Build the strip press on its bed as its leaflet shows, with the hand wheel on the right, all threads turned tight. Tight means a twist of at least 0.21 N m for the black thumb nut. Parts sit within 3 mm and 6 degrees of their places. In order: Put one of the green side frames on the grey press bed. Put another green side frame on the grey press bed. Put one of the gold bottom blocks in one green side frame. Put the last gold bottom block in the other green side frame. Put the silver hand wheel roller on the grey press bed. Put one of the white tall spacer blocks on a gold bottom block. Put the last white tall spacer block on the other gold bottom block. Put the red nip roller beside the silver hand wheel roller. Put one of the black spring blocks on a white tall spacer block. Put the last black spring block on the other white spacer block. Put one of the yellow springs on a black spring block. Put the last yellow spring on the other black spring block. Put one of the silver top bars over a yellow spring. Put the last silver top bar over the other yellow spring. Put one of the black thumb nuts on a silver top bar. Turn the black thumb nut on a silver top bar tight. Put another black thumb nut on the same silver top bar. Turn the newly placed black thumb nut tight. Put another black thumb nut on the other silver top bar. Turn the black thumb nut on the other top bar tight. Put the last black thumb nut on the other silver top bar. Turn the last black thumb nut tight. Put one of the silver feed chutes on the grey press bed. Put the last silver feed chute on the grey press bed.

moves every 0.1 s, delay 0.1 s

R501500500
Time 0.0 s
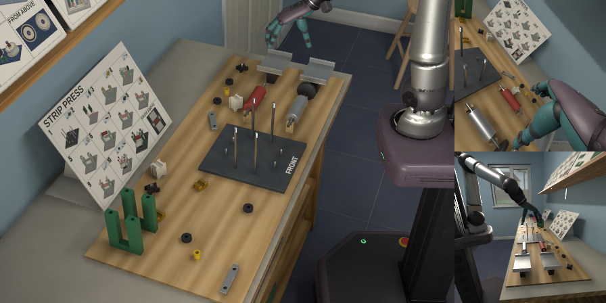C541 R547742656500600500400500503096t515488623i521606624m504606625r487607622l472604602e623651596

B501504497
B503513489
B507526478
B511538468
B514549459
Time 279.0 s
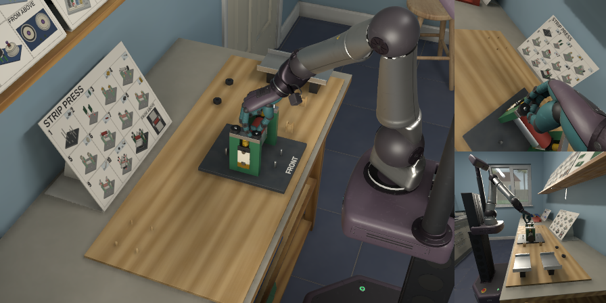C541 R520761577499600501400499503004t506540621i524565626m505553621r489543556l478542551e583654521

hold
Rt510518492
hold
Rt510517494i496481493m500493497r500501500
Rt509503500i497490496m501502500r500500503l501499502
Rt505484505i499505499m501515503r501498508l501498505
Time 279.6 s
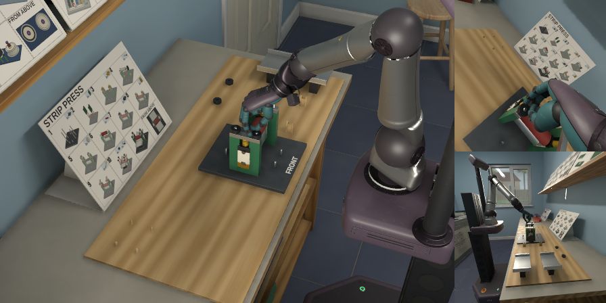C541 R520761577499600501400499507000t507544619i525563626m505554622r490543556l478542551e584654520

Rt507474505i500511499m501515503r500498505
Rt508472504i500513499m500519503l500499503
Rt510470504i500509500m500511501r500500502l500500502
Rt511474502i499503500m500506500
R502500500500500500500t503495501m500501500r500500502l500500502
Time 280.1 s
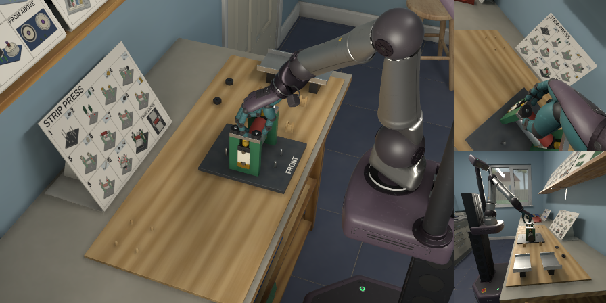C541 R520761575499600500400499506041t513519624i524576625m506574625r490541562l478540556e584654520

Rt499505500r500500502l500500502
Rt498508500i500499500r500500502
hold
Rr500499501l501500501
Rt500501500
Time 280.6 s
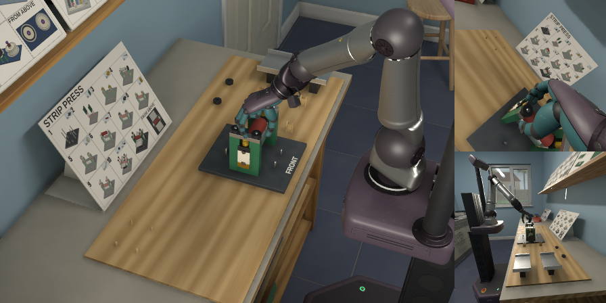C541 R520761575500600500400500506043t515517624i524575625m506575625r490540566l479540559e585654520

hold
R501496500
R501486500e510499494
R499474504e513499492
R496464514500499500500e507500494
R493464525500498500500e495501501
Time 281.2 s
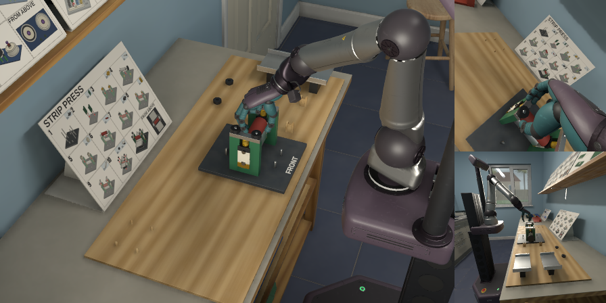C541 R520756576499600500400499506043t515518624i524575625m506575625r490540566l479540560e587653519

R491477532500497500500e478503508
R491493533500497500500e462507511
R491503533500497500500e451513510
R489507537500496500500e443518514
R486509545500495500500
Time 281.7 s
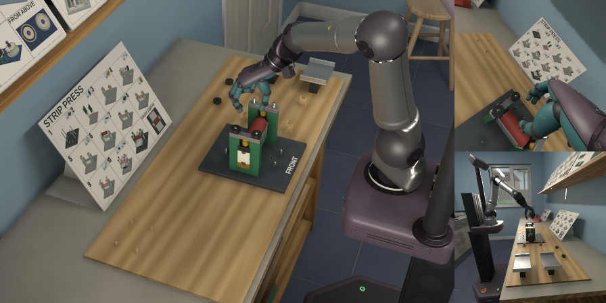C541 R516749589500600500400500502043t515518624i524575625m506575625r490540566l479540560e577655521

R483511554500495500500e444523541
R482513561500495500500
R482514563500495501500
R483514563500494501500
R483514563500494501500
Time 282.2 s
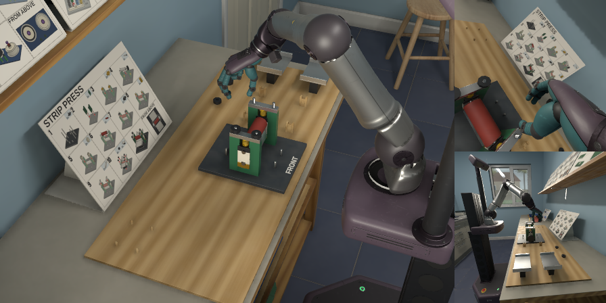C541 R508755613500600500400500493043t515518624i524575625m506575625r490540566l479540560e553666537

R482513563500494501500
R481514563500494501500
R481514562500494501500
R482517561500494501500
R483522559501495500500
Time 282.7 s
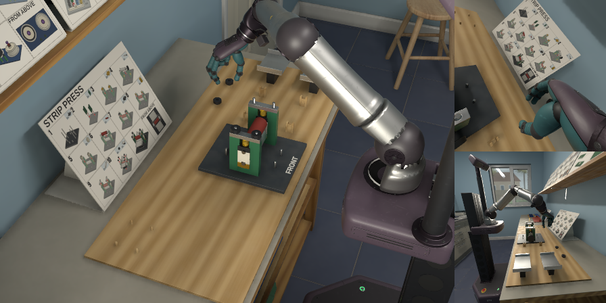C541 R499762642500600499401500483043t515518624i524575625m506575625r490540566l479540560e541686568

R484530554501495500500
R486541545501496501500
R489550535501497501500
R493555523
R496552513501499501500
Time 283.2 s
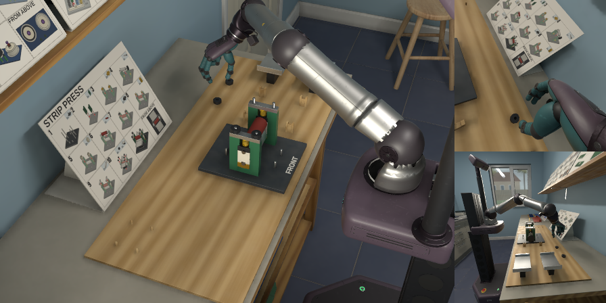C541 R493779662500600499403500477043t515518624i524575625m506575625r490540566l479540560e541708589

R498543505
R500529501
R500515499
R501505499500500500500
hold
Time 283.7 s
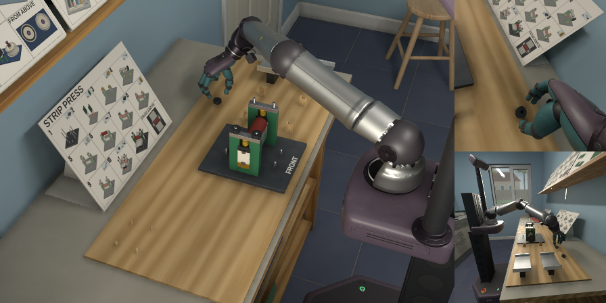C541 R493792663500600500403500477043t515518624i524575625m506575625r490540566l479540560e541715592

hold
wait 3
R500499498
hold
hold
hold
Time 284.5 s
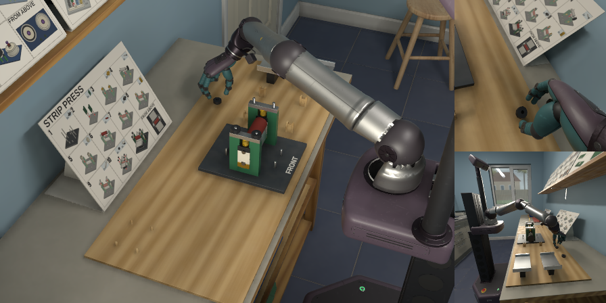C541 R492792663500600500403500477043t515518624i524575625m506575625r490540566l479540560e541715592

R501506499
R501513499
R501519499
R500517499
R500512499
hold
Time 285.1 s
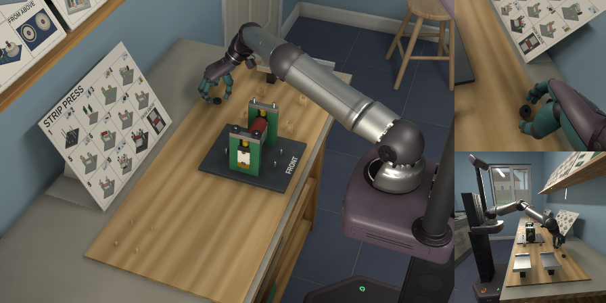C541 R492797663500600500403500477043t515518624i524575625m506575625r490540566l479540560e540718593

hold
Rt500505500i500495500m500494500
Rt500511500i500489500m500488500
Rt500511500
Rt500505500i500495500m500495500
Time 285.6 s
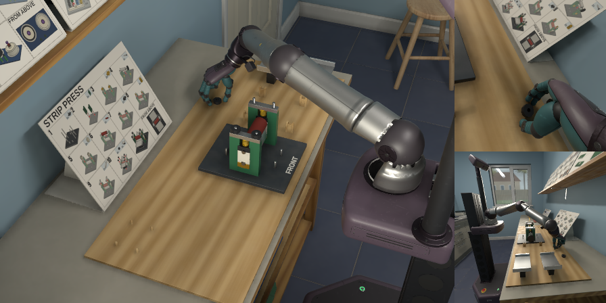C541 R492799663500600500403500477028t515525624i524568625m506567625r490540566l479540560e540719593

Rt500503500i500497500m500498500
Rt500507498i499496499m500495498r500500499l500500499
Rt501517494i499491497m500491496r500500497l500500497
Rt502522492i498490496m500489495
R501499499t501518494i499492497m500491496r500500497
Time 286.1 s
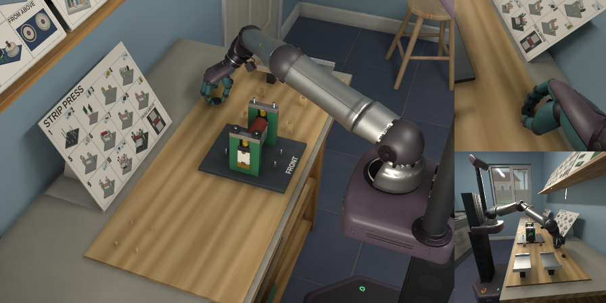C541 R492799663500600500403500477020t516528624i524564625m506564625r490540565l479540558e540719593

Rt501518495i499491498m499490497r500500497l501500498
Rl501501498
Rt501517495r500500497l501501498
Rt501515496i498492498m500491497r500500497l500500498
Rt501512497i498494498m500493497l500500498
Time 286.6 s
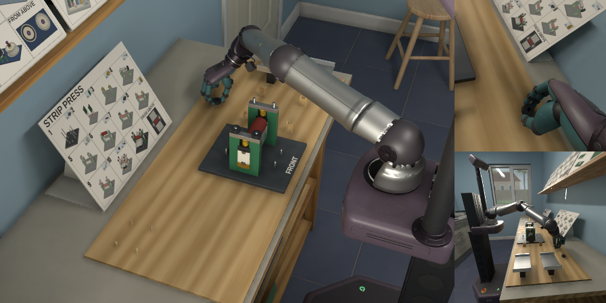C541 R492799663500600500403500477019t516529624i524563625m505563625r490540561l479540555e540719593

R501497499t500508498i499496499m501495498r500501497l500500498
R501488499t500507498i499497499m501496498l500501498
R502475498501499500500t500507498
R505459494501495500500t500506498i500498499m500497498r499501499
R509448488500490500500t500508498i500497499m500496498r499502499l500501499
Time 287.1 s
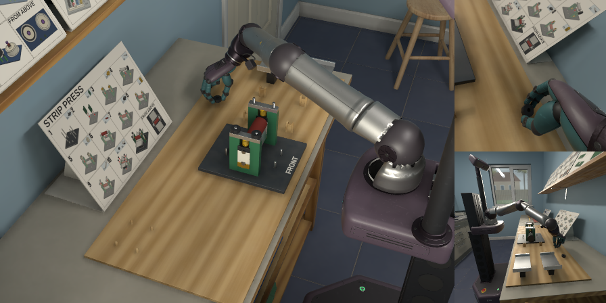C541 R493794662500600500403500476021t515528624i523563625m507563625r490541557l479541552e540714591

R516444480500482500500t501511498i499496499m499495498
R521448473500475500500t501515496i499494498m499493497
R525458468500470500500t501515496i499493498m500492497r500501500
R527467465499467500500i499492498
R527473464499467500500
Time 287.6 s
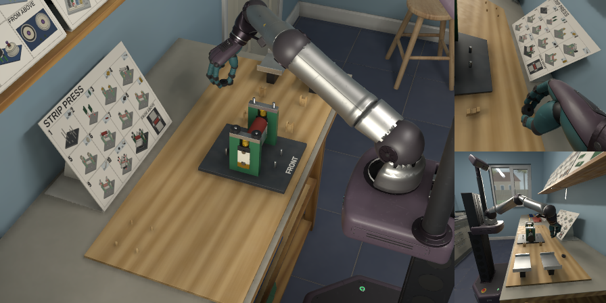C541 R499775654499600501413500451020t515529624i524563625m506563625r490542556l478542551e542704587

R528476464499466500500t501513497i499493499m500492498
R528477464499467500500t501512497i499494498m499493498
R528478464499466499500t501511497e502480485
R527478465499467499500t501509498i499496499m500495498e508474485
R527478464499466500500t501508498i499497499e512470484
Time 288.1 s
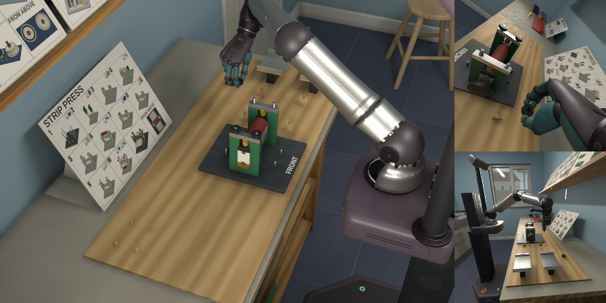C541 R512763638499600500450500413020t515528624i524563625m506563625r490543556l478542551e543692580

R527477464499467500500t500507498e511470481
R528477464500466500500m500496499
R527478465500466499500t500507499
R527478465499466499500t500508498
R527480465499467499500t500509498m500495498
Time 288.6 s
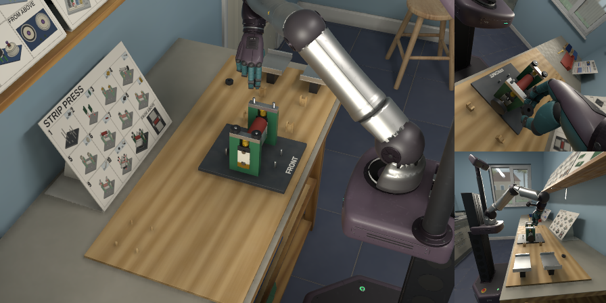C541 R522755624498600500493500400021t516528624i524563625m506563626r490543556l478542551e547682571

R527483466499468499500
R524496470500472499500t500508498
R519508476500477499500
R512519484499485499500e496499486
R507522492499492500500e492505494
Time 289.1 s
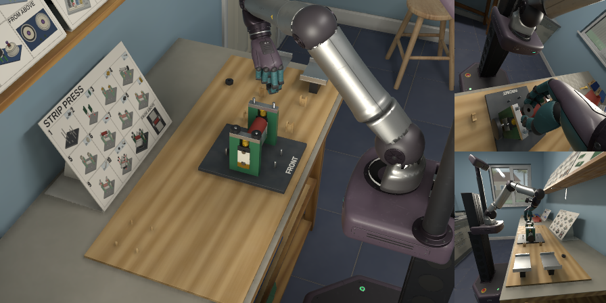C541 R533751610499600499538499408021t515528624i524563625m506563625r490543556l478542551e550672557

R503517497
hold
hold
hold
hold
hold
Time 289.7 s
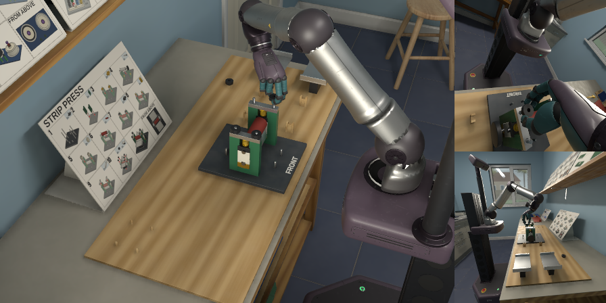C541 R533756609499600498542499409021t515528624i524563625m506563625r490543556l478542551e548674557

hold
R501500501
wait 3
R502501498501500500500
hold
R502501498
hold
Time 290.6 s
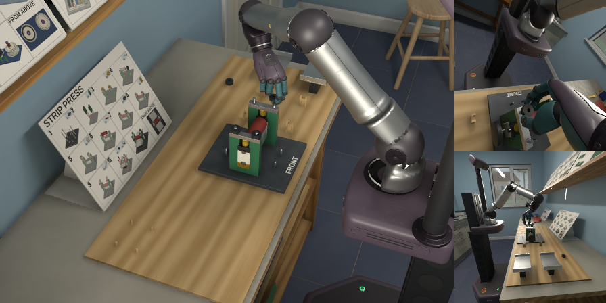C541 R534757609500600499542499409021t515528624i524563625m506563625r490543556l478542551e548674557

hold
R501503499t501508498
R501506499500500501500
R501508499
R501507500
R501505500
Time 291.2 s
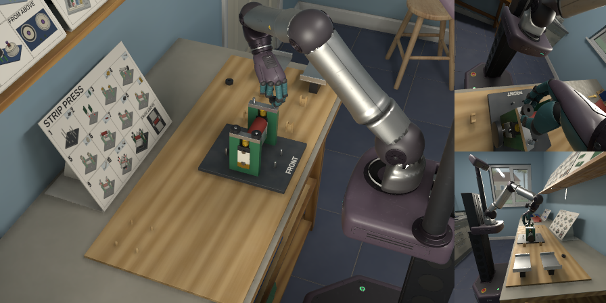C541 R534759608499600499542500409021t516528624i524563625m506563625r490543556l478542551e547674557

hold
hold
hold
R501501500501500500500
R501503500501504500500
R501503500501523500500
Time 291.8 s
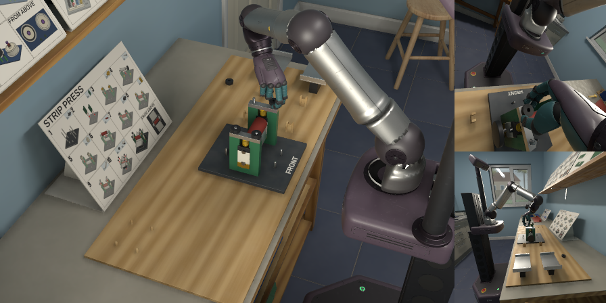C541 R534760608499600499542500409021t516528624i524563625m506563625r490543556l478542551e547674557

R501502500500545500500
R501500500499561501500
R501500500499564501500t501507499i499498500m500497499
R501500500499546501500t501502500i500499500m500499500
R501500500499525500500t501499500i500501500m500501500
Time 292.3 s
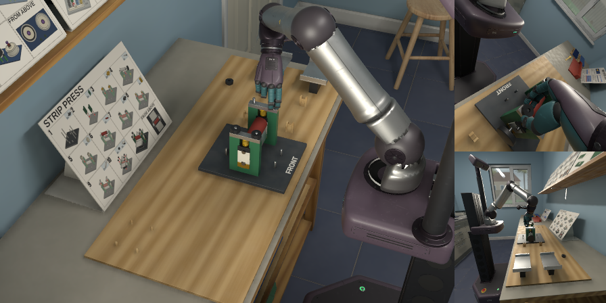C541 R534761608499600500483500401021t515528624i524563625m507563625r490543556l478542551e550673558

Rt501497500i500503500m500503500
Rt501495500i500506500m500505500
Rt500485500i500517500m500517500r500499502l500498504
R501499499t499488500i500514500m500515500r500498506l500499503
Rt499492500m500510500r500499504l501498506
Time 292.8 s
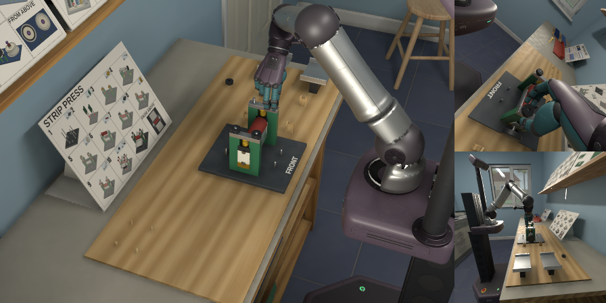C541 R534761609499600500462499408043t516517625i524575625m507575626r490542557l478541553e551672558

Rl500500503
Rr500500502l500500503
R501500499l500500502
R499501494t500501500r500500502
R497501488501500499500r500500502
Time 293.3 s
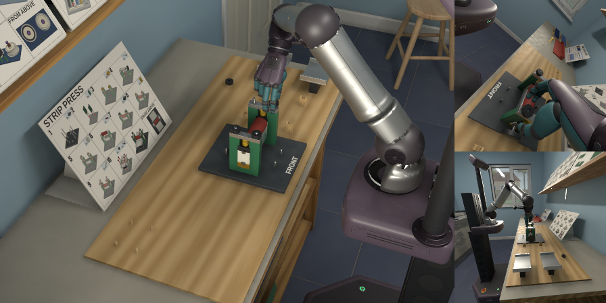C541 R534761608499600500462499408053t515513625i524580625m507581626r490541562l478540557e551671558

R499501483r500500502l501500501
R504500481r500500502
R506500482
R504500482r500499501l500499501
R498500484t502507500r500499501
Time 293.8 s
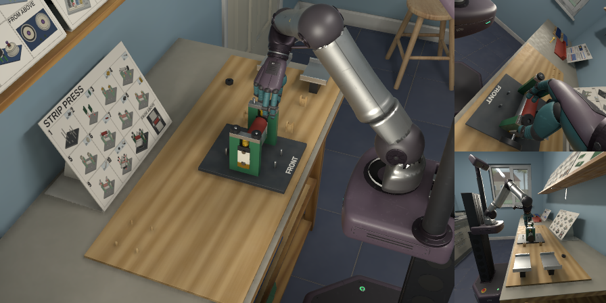C541 R534762603500600501462501408058t514508624i524580625m507581626r490541565l479540559e553669553

R493500486t501509500
R488499491t499511500
R484499495t496511499
R484500502t493508499
R485500507t490506499
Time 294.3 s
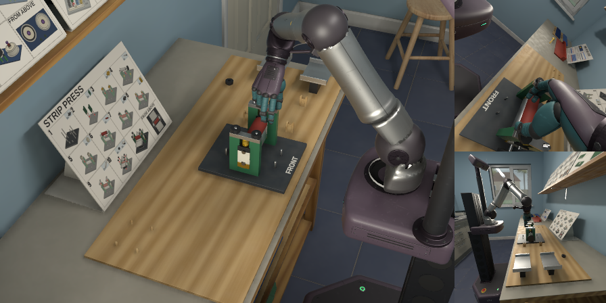C541 R532762598500600501461501408052t524513625i524580625m507581626r490540566l478539560e553668550

R490500513t488500500
R496500516500499500500t490494500
R504500517t493491500
R509500514t497489501
R514500509t501490501
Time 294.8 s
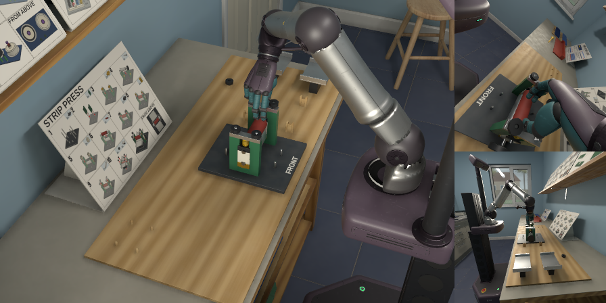C541 R527762602500600501462501407047t509519623i524580625m507581626r490540566l478539560e550671553

R516500503t503493501
R517500497t506494501
R516500492t508497501
R511500488t510500501
R506500485t509504500
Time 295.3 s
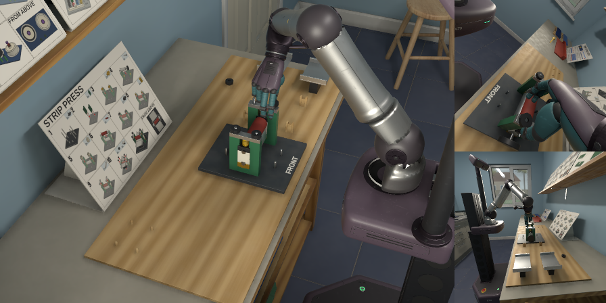C541 R533762603500600501462501407059t508507624i524580625m507581626r490540566l478539560e552669554

R499499485t507507500
R493499486t504509500
R488499491t501510500
R485500495t498511500
R484500502t495510500
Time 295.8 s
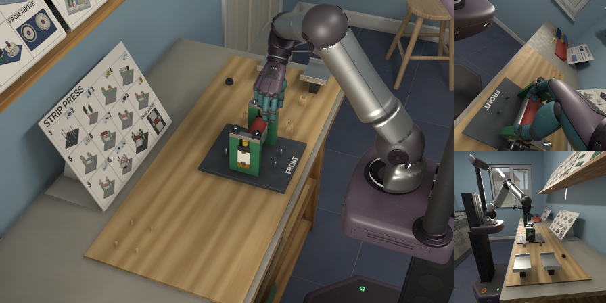C541 R533762598500600501462501408057t522508624i524580625m507581626r490540566l478539560e553667550

R485500507t493507500
R489500513t491501500
R495501516t489495500
R502501517t488490500
R509501515t490485501
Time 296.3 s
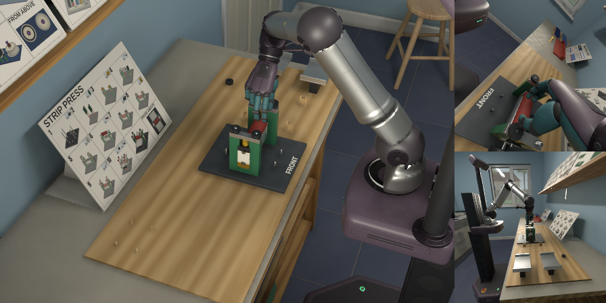C541 R527762600500600500462501408038t519527623i524580625m507581626r490540566l478539560e551670551

R515501511t495483501
R517500506t499485501
R513500502t504489501
Rt507494501
Rt506501501
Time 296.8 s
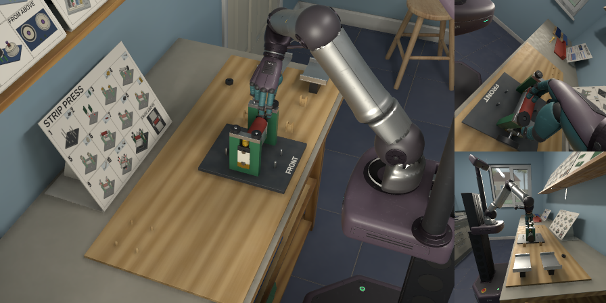C541 R532762604500600500462501407058t510507624i524580625m507581626r490540566l478539560e551670554

Rt504506500
hold
Rt502507500
R503499497t502507500
R507499493t502507500
R509499489t503508500
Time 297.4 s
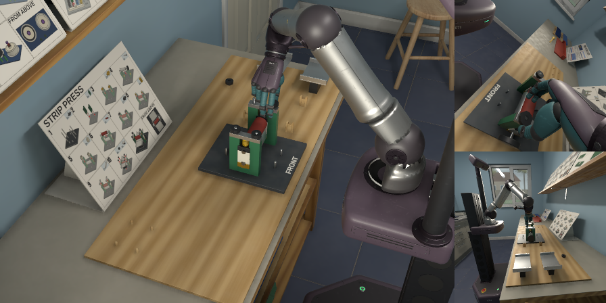C541 R532762604500600501462501407057t513509624i524580625m507581626r490540566l478539560e552670554

R507500485t504509500
R502500484t503510500
R496500484t502511499
R491499488t499511499
R486499492t497509499
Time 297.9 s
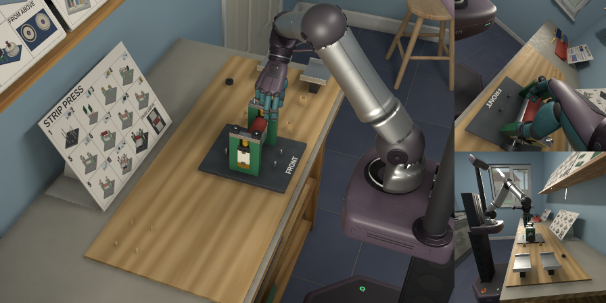C541 R534762599500600501462501408052t520514624i524580625m507581626r490540566l478539560e553667550

R484499498t495506499
R484500505t492501500
R488501510t491497500
R494501514t492493501
R500501516t494490501
